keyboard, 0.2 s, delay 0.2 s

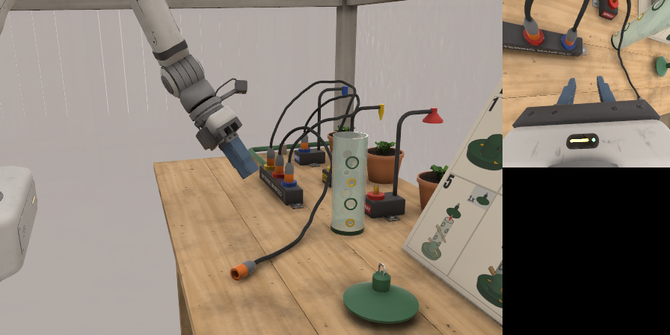R -13 264 905, 55 80 -23, 28 -44 -85, 40. Camera 344, -1 28 96, 100 2 0

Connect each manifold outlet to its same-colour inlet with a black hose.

> s37 k9 q3 j8
